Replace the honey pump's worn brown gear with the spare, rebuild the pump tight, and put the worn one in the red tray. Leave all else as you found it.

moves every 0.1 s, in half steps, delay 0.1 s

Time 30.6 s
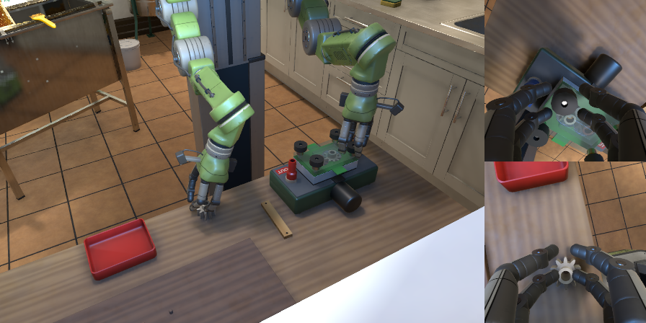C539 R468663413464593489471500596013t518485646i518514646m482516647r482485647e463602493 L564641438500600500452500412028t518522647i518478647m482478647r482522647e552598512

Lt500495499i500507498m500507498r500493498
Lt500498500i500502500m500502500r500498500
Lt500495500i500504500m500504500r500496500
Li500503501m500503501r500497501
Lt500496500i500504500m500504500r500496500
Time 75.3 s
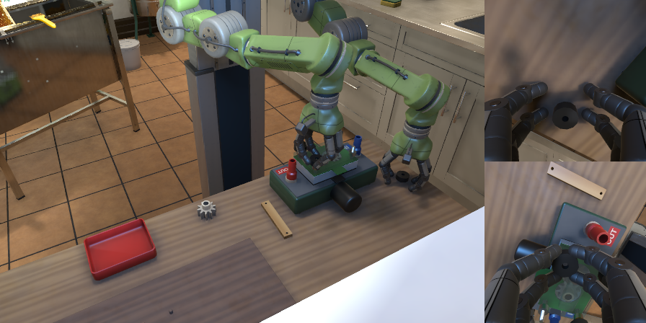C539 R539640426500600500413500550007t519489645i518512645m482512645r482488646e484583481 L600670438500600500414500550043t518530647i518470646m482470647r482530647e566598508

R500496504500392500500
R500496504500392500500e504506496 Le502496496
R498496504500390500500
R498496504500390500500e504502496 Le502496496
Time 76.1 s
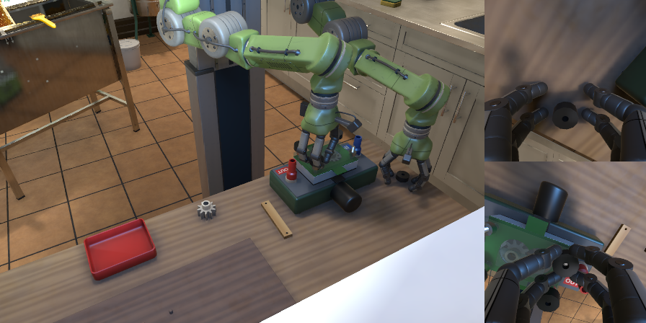C539 R539640426500600500447500415008t519489645i518513646m482513646r482488646e484583481 L600670438500600500414500550043t518530647i518470646m482470647r482530647e566596508

Rt500497500i500501500m500501500r500498500
Rt500497500i500501500m500502500r500498500
Rt500495501i500504500m500505500r500494500
R498500502500502500500t500495501i500506500m500507500
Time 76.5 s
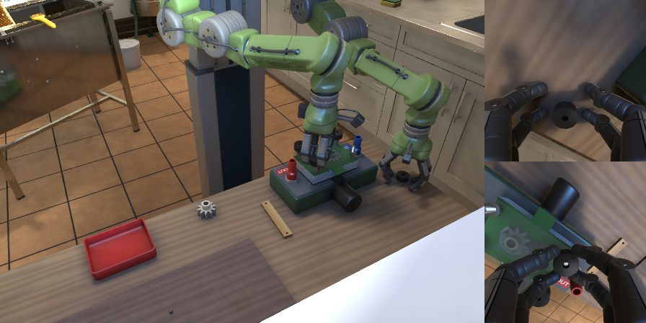C539 R539640426500600500457500410014t519485645i518516646m482515646r482485646e484583481 L600670438500600500414500550043t518530647i518470646m482470647r482530647e567596508

R498500502500522500500t500495501r500495500 L498490502
R498500502500548500500m500503501 L498480502
R498498502500576500500i500501500 L498466500
R498500502500596500500t499499500 L500456500
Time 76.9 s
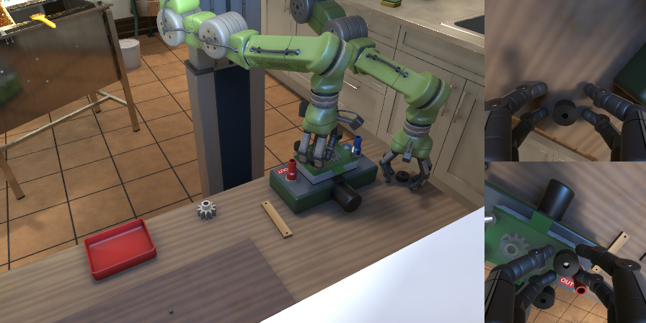C539 R540640426500600500437500423025t519480646i518521646m482521646r482480646e485585480 L600667438500600500414500550043t518530647i518470646m482470647r482530647e566595508

R498498500498606500500 L498458502
R498500502498608500500r500499501 L498470502
R498500502500608500500 L498482502
R498500502500608498500
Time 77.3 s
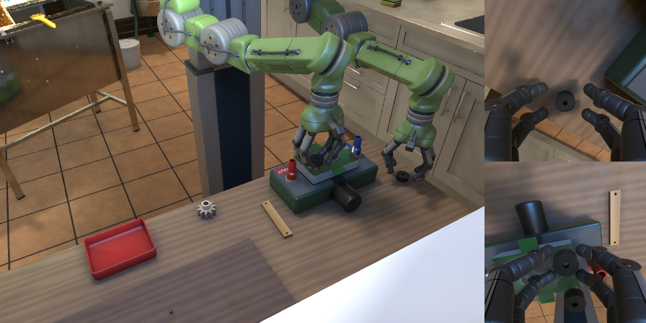C539 R540640426500600500400500490025t518480646i518521646m482521647r482479646e485589480 L600660438500600499414501550043t518530647i518470646m482470647r482530647e566593509

R498498500500608498500
R498498502500608500500
R498498502500608500500
R498500502500608500500
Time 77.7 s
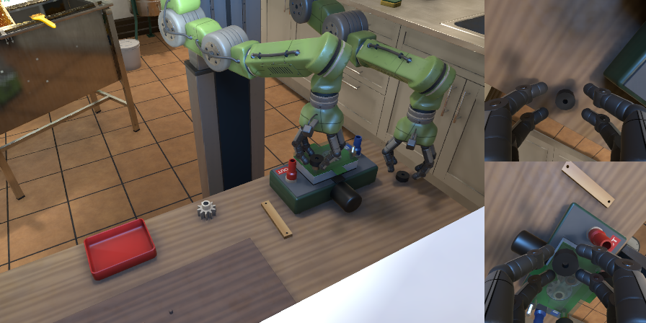C539 R540640426500600500425500566025t518479646i518521646m482521647r482479647e486593479 L600659438500600500414500550043t518530647i518470646m482470647r482530647e566593508

R498500502500606500500
R498498502500606500500
R498500502500608500500
R498500500500608500500
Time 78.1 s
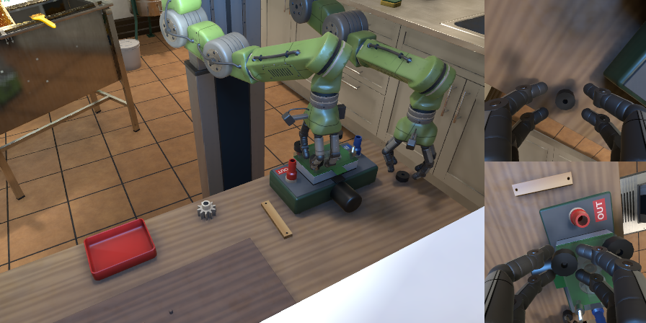C539 R540640426500600500495500600025t518479646i518521646m482521647r482479647e486598479 L600659438500600500414500550043t518530647i518470646m482470647r482530647e566593508

R498498500498608500500
R498498502500608500500
R498498502500608500500e504506496
R498500502500608500500
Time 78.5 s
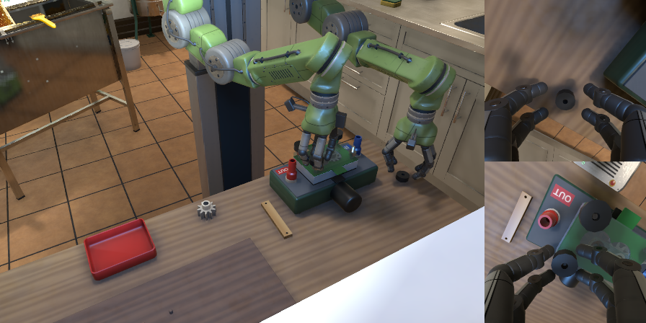C539 R540640426500600500569500572025t518479646i518521646m482521647r482479647e487601478 L600659438500600500414500550043t518530647i518470646m482470647r482530647e566592508

R498500502500608500500e502498498 Le502510498
R498498502500608498500
R498498502500608498500e500500498
R498498502498608500500t500501501m500498500r500503500e504498498
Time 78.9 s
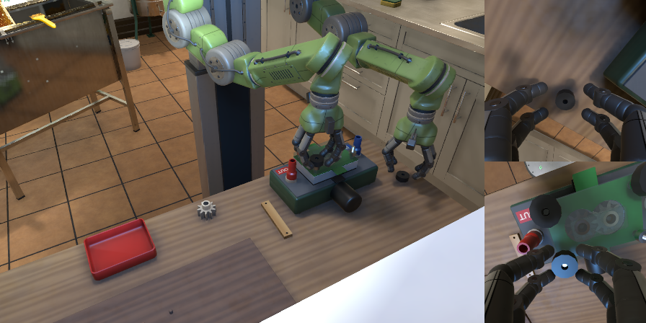C539 R539640426500600500600500500025t518479646i518521646m482521647r482479647e487601478 L600659438500600500414500550043t518530647i518470646m482470647r482530647e566594509

R498500502500606500500t500504501i500496501m500495500r500506500e504498500
R498500502500606498500t500505500i500496500m500495500
R498498502500594498500t500506500i500495500m500495500r500506500
R498498502500574500500i500494500m500496500
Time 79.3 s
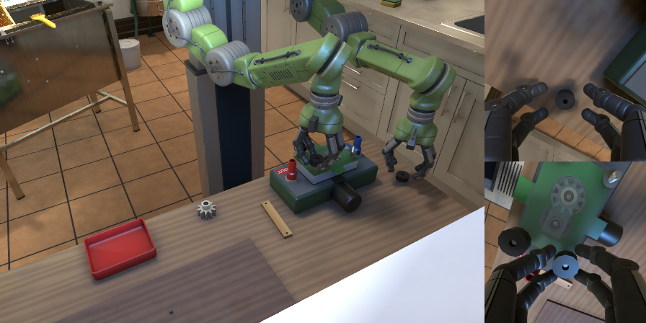C539 R540640426500600500570500429019t518483647i518518647m482517647r482484647e487602478 L600659438500600500414500550043t518530647i518470646m482470647r482530647e566593509

R498498502500544500500t500503499i500496499m500495498r500504498
R498498502500518500500t500505497i500493497m500491496r500508496
Ri500493496r500508496
hold
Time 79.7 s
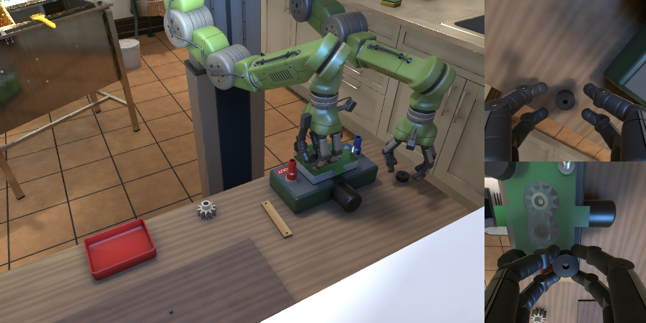C539 R539641426500600500547500412011t518488646i518514646m482513646r482487646e487603477 L600660438500600500414500550043t518530647i518470646m482470647r482530647e566593509

R500496502498498500500 L498498502500502500500t500498500i500501500m500502500r500498500
R500496502498478500500i500494498 L498498502500522500500t500499500
R498496502500450500500i500493498m500494498r500508497 L498498502500550500500t500495499i500507499m500508498r500493498
R498496502500422500500i500494498m500495498 L500498502500578500500t500497500i500503500m500504500r500496500
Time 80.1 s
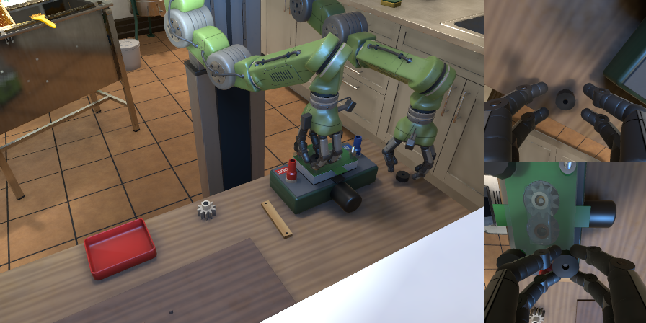C539 R539641426500600500557500418010t518488645i518514645m482512645r482487646e487603478 L600659438500600500420500560042t518528647i518471646m482472647r482529647e566594508

R500496502500404500500m500494498r500507497 L500500504500598500500i500503499m500503499r500497499e502518498
R500496504500396500500t500504499i500492497m500493498r500509497 L498498502500606500500i500500501m500500501r500501501
R500496504500392500500i500491497m500492497r500510496 L498498502500610500500t500498500i500503500m500503500r500497500
R500496502500392500500t500505498i500490496m500491496r500512495 L500498502500610498500t500499500i500500501m500499501r500500501
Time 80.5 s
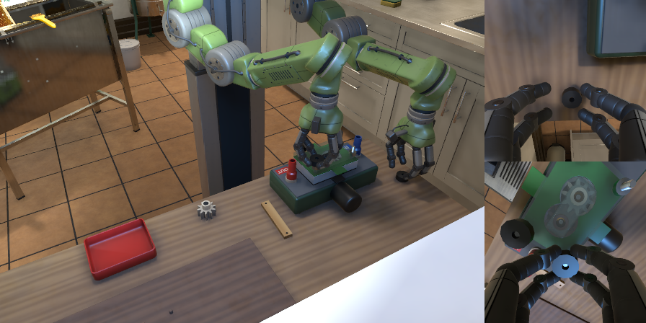C539 R539641426500600500597500476009t518488645i518514645m482512645r482487646e487600478 L600659438500600500480500598035t518526647i518474646m482475646r482525646e566597508

R498496504500392502500 L498498504500610498500m500499500
R498496504500392502500t500507497i500489496m500490496r500513495 L498498502500610500500
R500496504500392500500 L498498502500610500500
R498496504502392500500t500506498 L498498502500612500500
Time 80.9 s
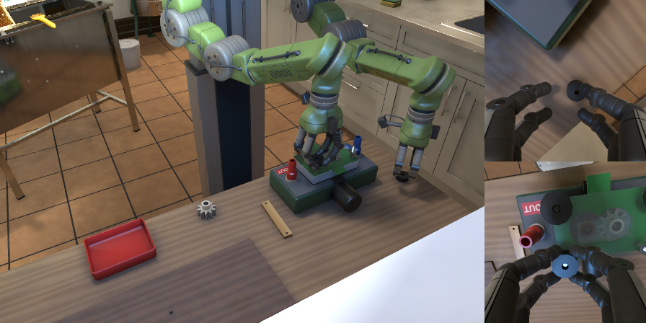C539 R540641426500600500584501554007t519489645i518512645m482510645r482488646e486597479 L600660438500600500559500581034t518524646i518475647m482475647r482525647e566599509

R498496504500392500500 L498498502500610500500
R498496502500392500500t499506498 L498498502500610500500
R498496502500392500500r500512495 L498498504498610500500
R498496502500392500500 L498498504500610498500
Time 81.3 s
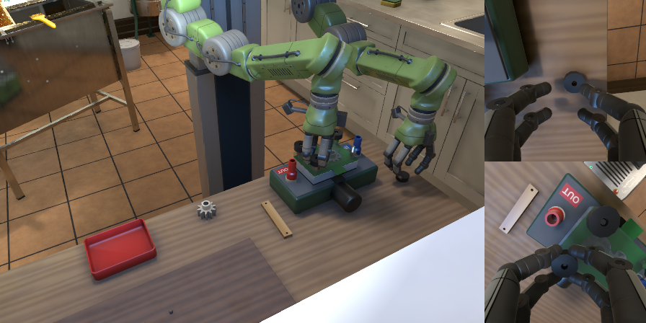C539 R539641426500600500519500598006t519489645i518512645m482509645r482488645e485593480 L600660438500600500599500511034t518524646i518475647m482475647r482525647e566601508

R498496502500392500500 L500498502500610498500
R498496502500392500500 L500498500500610500500
R498496502500392500500 L498498502500610500500
R500496502500390500500 L498498504500612498500
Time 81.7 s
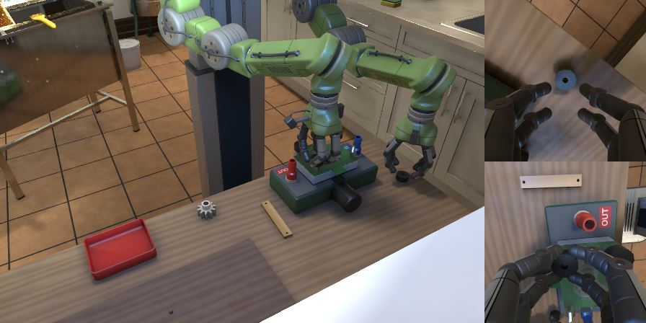C539 R539640426500600500443500582006t519490645i518512645m482510645r482489645e485589480 L600660438500600500576500435034t518524646i518475647m482475647r482525647e567603508

R500496502500390500500e500458500 L498498502498610498500e500506498
R498496502500392500500 L498498500500596500500e502512498
R498496504500392500500e500490500 L498498502500576500500e504506494
R500496502500392500500 L498500504500546500500
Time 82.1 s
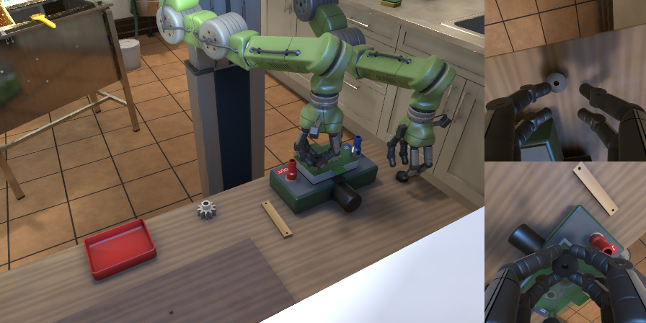C539 R539640426500600500401500514006t519490645i518512645m482510645r482489645e485584480 L600660438500600500511500401034t518524646i518475647m482475647r482525647e566605508

R500496502500392500500e502496498
R498496502500392500500m500492497r500510496e502500498
R500496502500394500500i500490497r500509497e502500496 L498498502500500500500
R500496502500406500500t499502499i500493498m500495498r500506498
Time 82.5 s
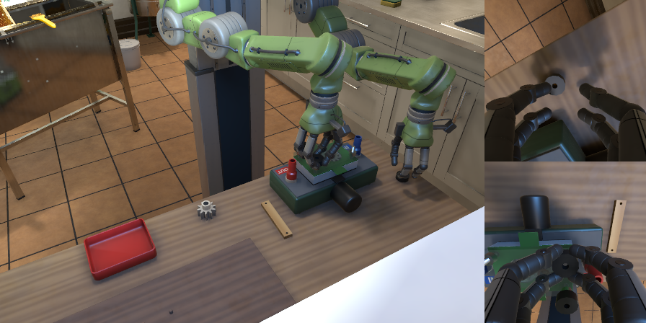C539 R539640426500600500421500438006t519490645i518513645m482510645r482490645e485584481 L600659438500600500497500400034t518524646i518475647m482475647r482525647e567605508

R500496502500424500500t499496501i500501500m500503500r500498500
R500496502500454500500t499490501i500507500m500509501r500491500
Rt499489501i500508501m500510501r500490501
R500498502t500490501i500508500m500511501r500489501
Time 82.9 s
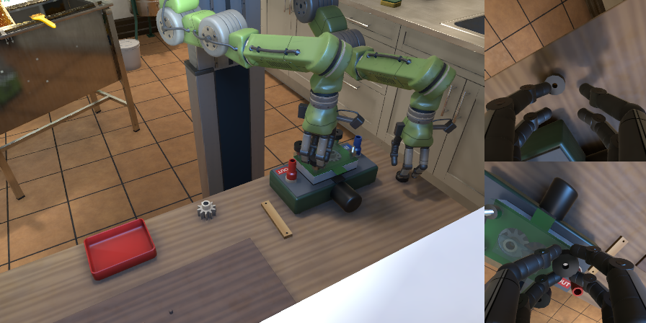C539 R539640426500600500457500410016t518484646i518516646m482514646r482486646e484582481 L600659438500600500497500400034t518524646i518475647m482475647r482525647e566605508

R498500502t500496501i500504501m500508501r500494501
R496500502500502500500i500501500m500503500r500498500
R496500502500522500500t500501500m500499500
R498500502500550500500r500501500
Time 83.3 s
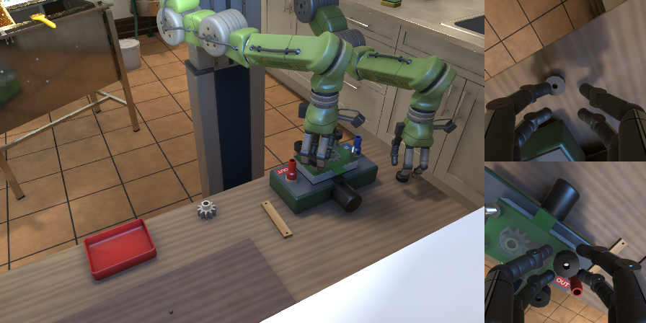C539 R540640426500600500455500411028t518478647i518522647m482523646r482478647e484583481 L600660438500600500497500400034t518524646i518475647m482475647r482525647e567605508

R498500502500576500500
R498498502500596500500
R498498502500606500500
R498498502500608498500
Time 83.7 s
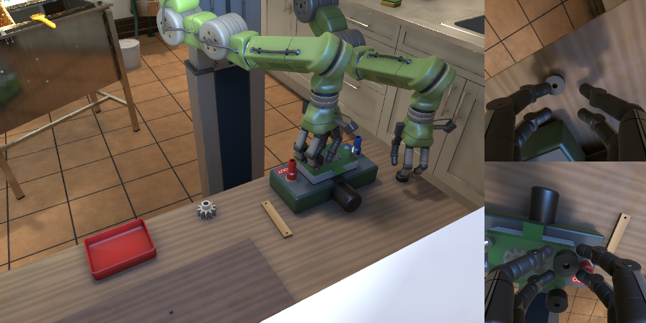C539 R539640426499600500412500452027t518479647i518521647m482521646r482479646e485586480 L600659438500600500497500400034t518524646i518475647m482475647r482525647e567605508

R498500502500608498500
R498500502500608500500
R498498500500608500500
R498498500498608500500
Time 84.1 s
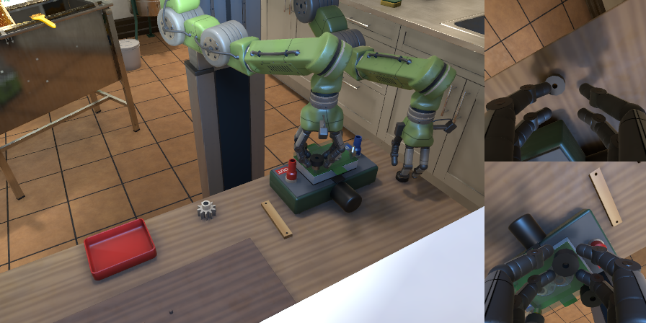C539 R540640426500600500405500531027t518479647i518521647m482521646r482479646e485590480 L600659438500600500497500400034t518524646i518475647m482475647r482525647e567605508

R498500502498608500500
R498500502500608500500
R498498502500608500500
R498498502500608500500
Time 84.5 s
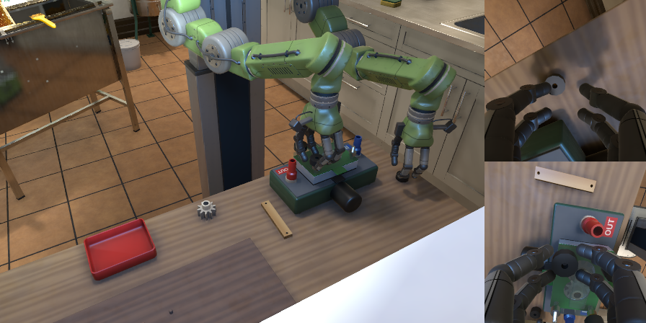C539 R539640426500600500457500590027t518479647i518521647m482521646r482479646e486595479 L600659438500600500497500400034t518524646i518475647m482475647r482525647e567605508

R498500502500608498500
R498500502500608498500
R498498500500608500500
R498498500500608500500
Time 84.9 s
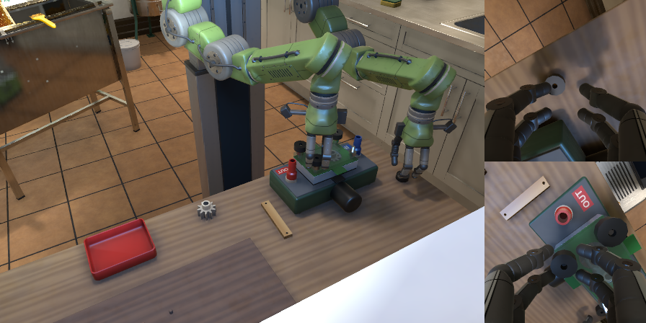C539 R539640426500600500536500593027t518479647i518521647m482521646r482479646e486599479 L600659438500600500497500400034t518524646i518475647m482475647r482525647e567605508

R498500502500608500500
R498500502500608500500e506506496
R498498502500608500500
R498498502500608500500e504502498
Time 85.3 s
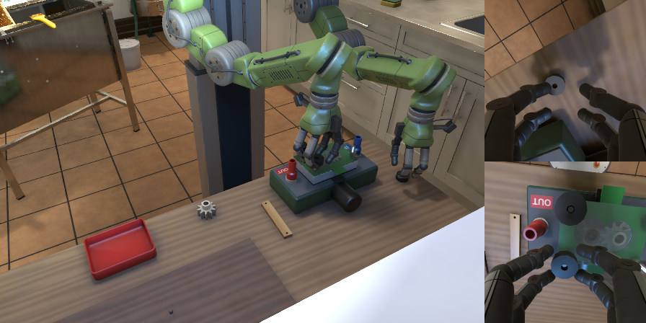C539 R539640426500600500592500538027t518479647i518521647m482521646r482479646e487601478 L600659438500600500497500400034t518524646i518475647m482475647r482525647e567605508

R498498502500608498500e500496498 Le502504498
R498500502498608500500t500502500i500498500m500499500r500501500
R498500502500608500500t500505500i500495500m500496500r500505500e504500498
R500498500500608498500t500505500
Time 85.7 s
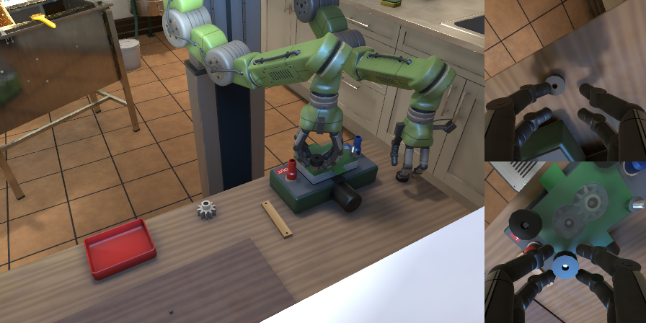C539 R540641426499600500591500460025t518480647i518521647m482521646r482479646e487601478 L600659438500600500497500400034t518524646i518475647m482475647r482525647e567606508

R498498502500594498500t500505500i500495500m500496500r500505500e500496498 Le502498498
R498498502498574500500t500504500i500495500m500496500r500505500
R498498502498546500500t500503500m500496500
R498500502500518500500t500503499i500496499m500496499r500504499
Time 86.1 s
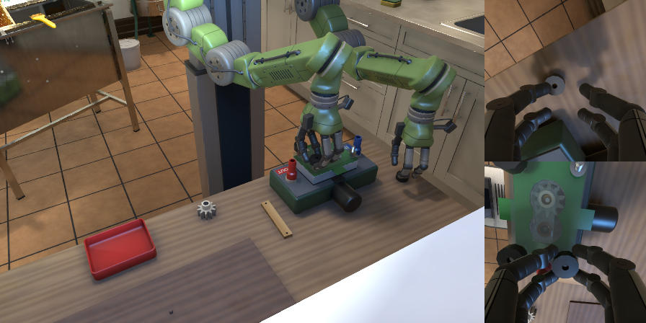C539 R540640426500600500550500413013t518485647i518515647m482516647r482485647e487601478 L600659438500600500497500400034t518524646i518475647m482475647r482525647e567605508

Rt500506497i500492496m500491496r500508496
Rm500490496
R498498502500498500500i500494497r500507497
R498496502500478500500m500492498
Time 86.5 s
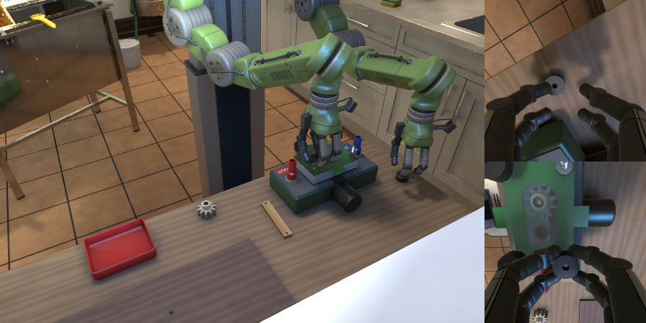C539 R540641426499600500547500411007t519488646i518511645m482515646r482487645e487601478 L600660438500600500497500400034t518524646i518475647m482475647r482525647e567605508

R498496502500452500500
R498498502500424500500
R498496502500402500500i500495498m500493497
R498496502500394500500
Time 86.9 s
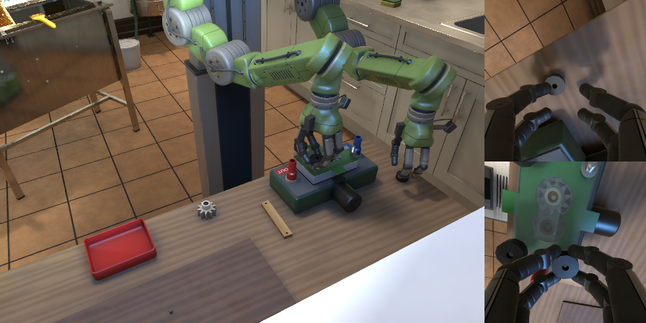C539 R539641426499600500579500439007t519488645i518511645m482514646r482487645e487600478 L600659438500600500497500400034t518524646i518475647m482475647r482525647e566605508

R498498502500392500500t500505498i500493497m500491496r500509496
R498496502502392500500t500506498i500492497m500490496r500510496
R498496502502392500500i500491497m500489496r500511496
R500496502500392500500
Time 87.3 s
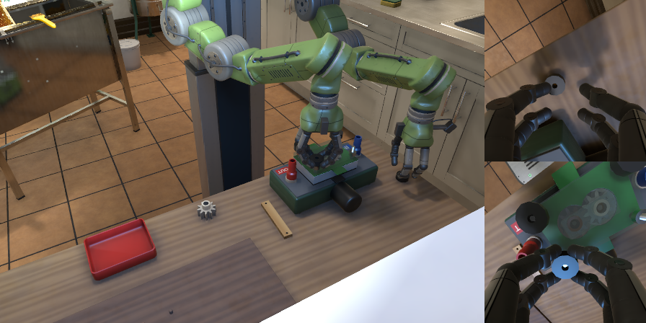C539 R539641426500600500599500515006t519489645i518511645m482514646r482487645e486596479 L600659438500600500497500400034t518524646i518475647m482475647r482525647e567605508

R500496502500392500500
R498496502500392500500
R498498502500392500500
R500498502500392500500
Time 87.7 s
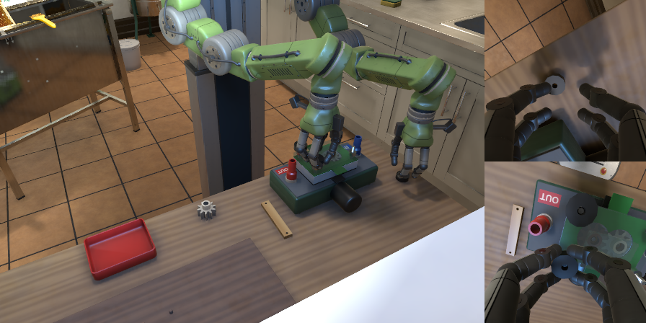C539 R539640426500600500557500582005t519489646i518510645m482513646r482487646e485593480 L600659438500600500497500400034t518524646i518475647m482475647r482525647e566605508

R500496502500390500500
R500496502500390500500
R500498502500392500500
R500496502500392500500
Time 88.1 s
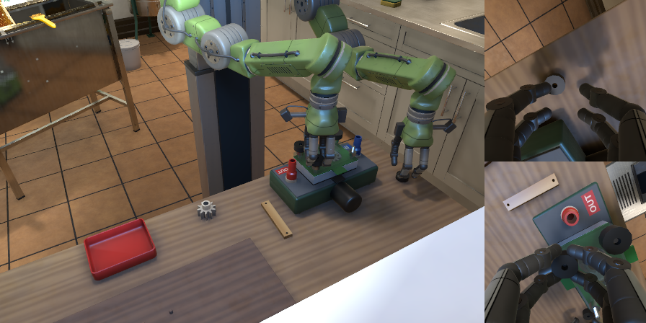C539 R539640426500600500480500598005t519489646i518510645m482513646r482488645e485589480 L600659438500600500497500400034t518524646i518475647m482475647r482525647e567605508

R500496504500392500500
R500496504500392500500
R500496504500392500500
R500498504500392500500
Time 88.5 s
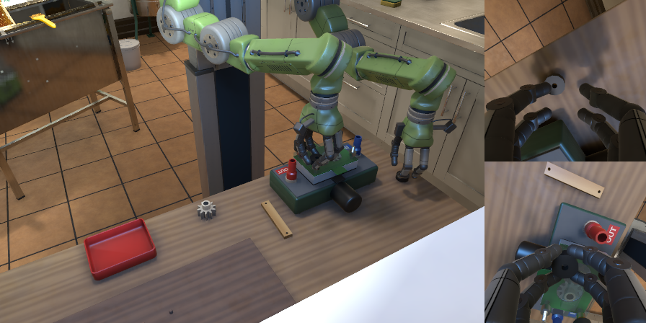C539 R539640426500600500415500553005t520489646i518510645m482513646r482488645e485586480 L600660438500600500497500400034t518524646i518475647m482475647r482525647e566605508

R500498504500390500500
R500496504500390500500e502496498
R500496504500392500500
R500496504500392500500e502500498
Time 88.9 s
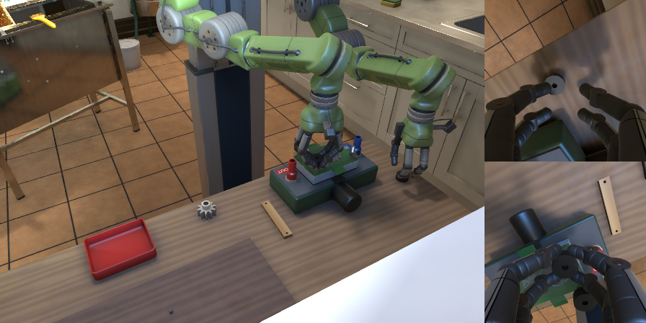C539 R539640426500600500403500474005t520489645i518510645m482513646r482488645e485584480 L600660438500600500497500400034t518524646i518475647m482475647r482525647e567606508

R498498504500394500500
R498496504500406500500t499503498i500495497m500493497r500507497
R498496504500424500500t499496500i500503500m500500499r500499500
R498498504500454500500t499491501i500509501m500506500r500492501
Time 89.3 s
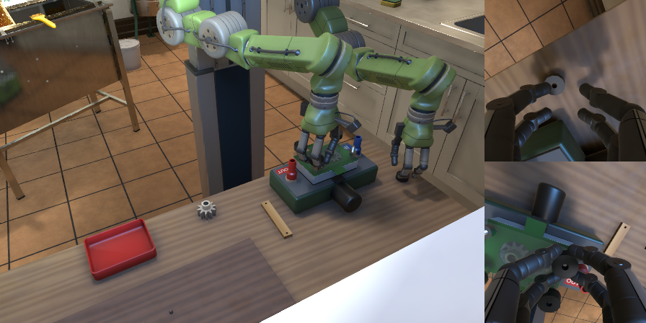C539 R539640426500600500445500416006t519489645i518511645m482514646r482488645e484582481 L600659438500600500497500400034t518524646i518475647m482475647r482525647e567606508

Rt499490501i500510501m500507500r500491501
R498498502i500509501m500507501r500491501
Ri500505501m500504501r500496501
Ri500501500r500499500
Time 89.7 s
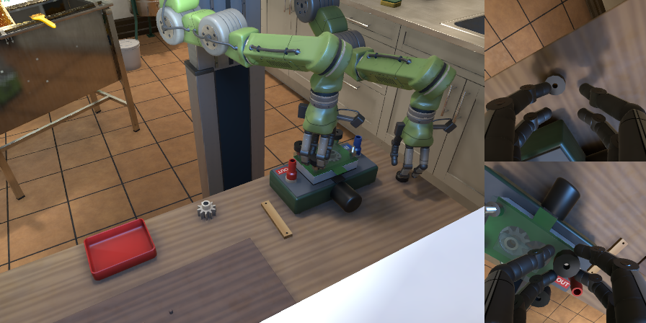C539 R540640426500600500457500410026t518479646i518521646m482521646r482479647e484582481 L600659438500600500497500400034t518524646i518475647m482475647r482525647e567606508

hold
Ri500499500
R498500500m500499500
hold
hold
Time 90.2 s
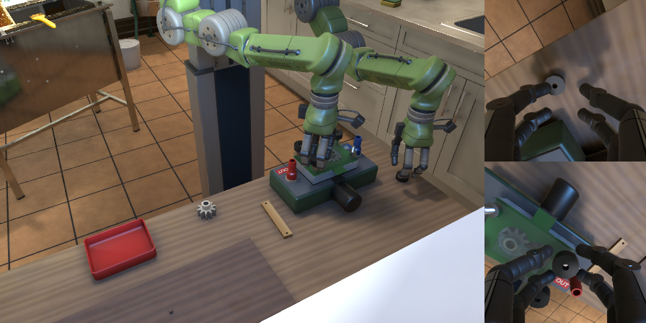C539 R540640426500600500457500410026t518479646i518521647m482521647r482479647e485582480 L600659438500600500497500400034t518524646i518475647m482475647r482525647e567606508

R498498502500526500500
R498498502500556500500
R498498502500582500500
R498500502500600500500
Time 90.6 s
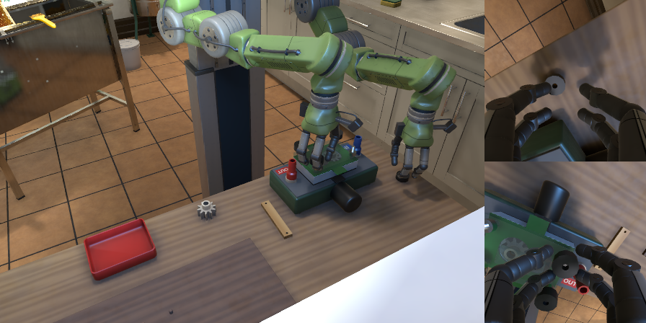C539 R539640426500600500427500431026t518479646i518521647m482521647r482479647e485584480 L600659438500600500497500400034t518524646i518475647m482475647r482525647e567606508

R498500502500608498500
R498498502498610498500
R496498502500610500500
R498498502500608500500
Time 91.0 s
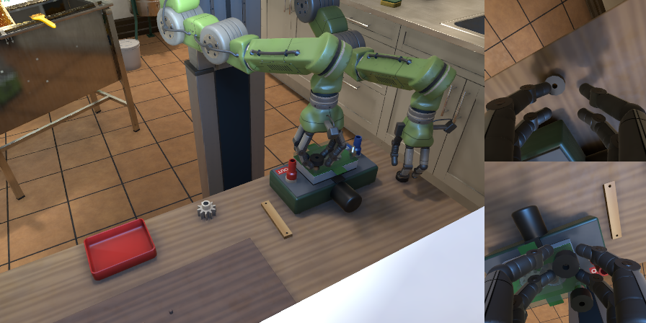C539 R539640426500600500400500506026t518479646i518521647m482521647r482479647e485588480 L600659438500600500497500400034t518524646i518475647m482475647r482525647e567606508

R498498502500608500500
R498498502500608500500
R498500500500608500500
R498500502500610500500
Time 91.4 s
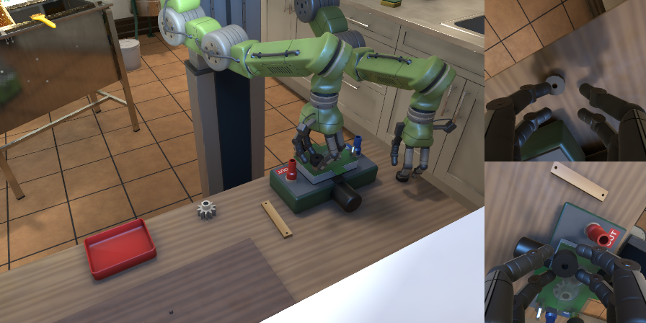C539 R539640426500600500436500577026t518479646i518521647m482521647r482479647e485592479 L600659438500600500497500400034t518524646i518475647m482475647r482525647e567606508

R498498502500610500500
R500498502498608500500
R498498502498608500500
R498498502500608500500
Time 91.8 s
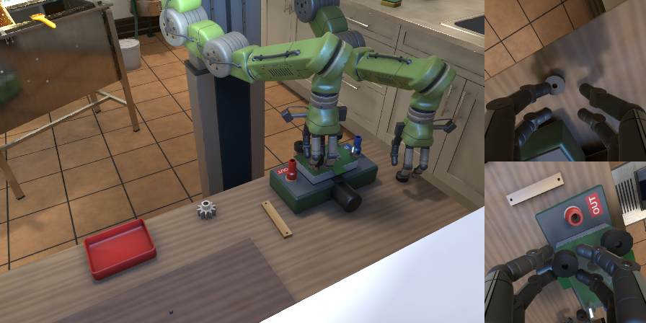C539 R539640426500600500512500599026t518479646i518521647m482521647r482479647e486597479 L600659438500600500497500400034t518524646i518475647m482475647r482525647e567606508

R498498500500610498500
R498500500500610498500
R498498502500608500500
R498498502500608500500e504506496
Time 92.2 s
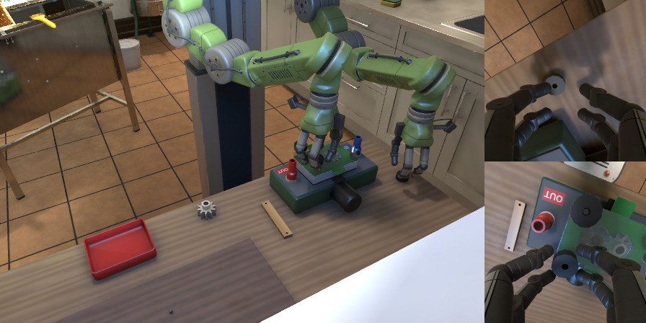C539 R539640426500600500581500559026t518479646i518521647m482521647r482479647e487601478 L600659438500600500497500400034t518524646i518475647m482475647r482525647e567606508

R498498502500608500500e502498498
R498498502500608500500
R498498502500608500500e504502496
R498500502500610498500t500502500i500497500m500497500r500503500e500496500 Le502498498
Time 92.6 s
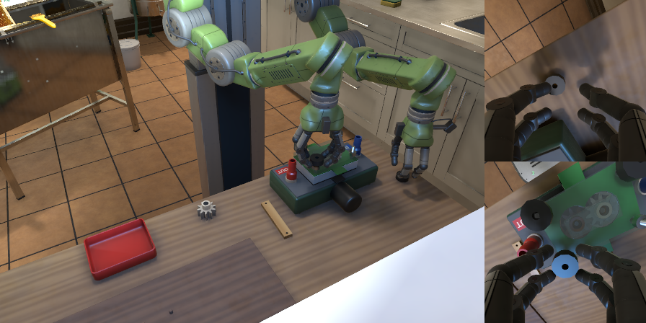C539 R540640426500600500598500482026t518479646i518521647m482521647r482479647e487601478 L600659438500600500497500400034t518524646i518475647m482475647r482525647e567606508

R498500500498610498500t500504500i500495500m500495500r500505500e502496500
R498498502500606500500m500495500
R498496502500590500500t500504500i500495500m500495500r500505500e502500498 Le502500496
R498498502500570500500t500504500i500496500m500496500r500504500
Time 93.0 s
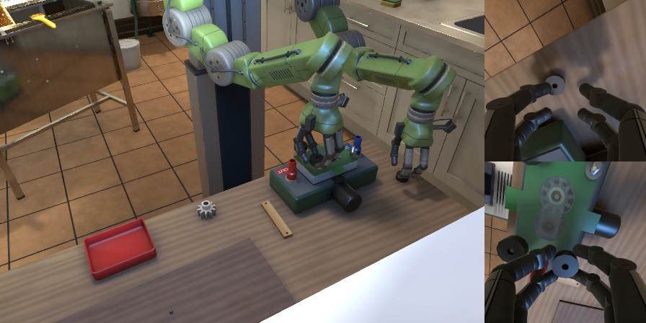C539 R539640426500600500559500419017t518483646i518516647m482516647r482484647e487601478 L600659438500600500497500400034t518524646i518475647m482475647r482525647e567606508

R498500502500540500500t500504500
Rt500501500i500497499m500496499r500503499
Rt500503498i500493497m500491496r500507497
R498498502t500505497i500490495m500488495r500510495
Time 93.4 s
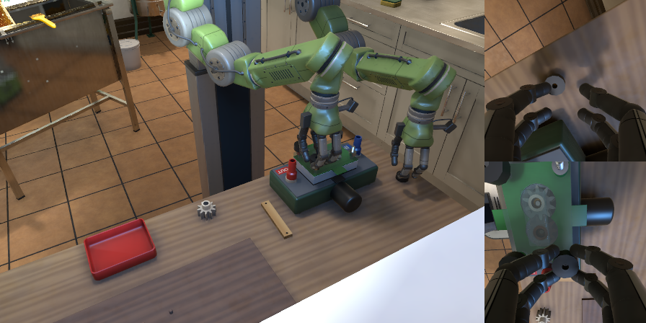C539 R539640426500600500543501410011t518486646i518513646m482514647r482487646e487601478 L600659438500600500497500400034t518524646i518475647m482475647r482525647e567606508

Rt500503498i500492497m500491496r500508497
Rt500503499i500492497m500491496r500508497
R498496502498486500500t500502500i500494498m500493497r500507498
R498496502498460500500
R498496502500430500500e496482502 Le502500496
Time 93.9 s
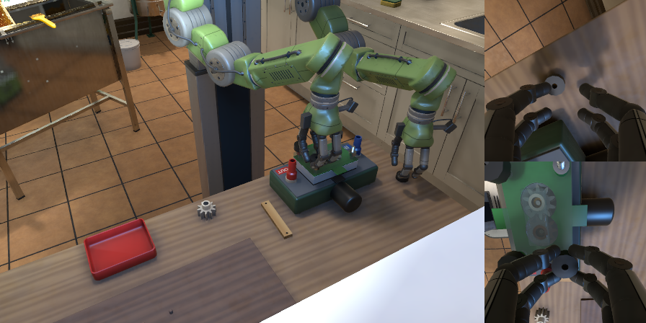C539 R540640426499600500550500414009t518487645i518512645m482512646r482487646e487601478 L600660438500600500497500400034t518524646i518475647m482475647r482525647e567606508

R498498502502408500500t500502499r500508497
R498498502500396500500i500493497m500492497
R498496502500392500500t500503499i500492497m500491497r500510496
R498496502500390500500t500504498i500490496m500490496r500511495
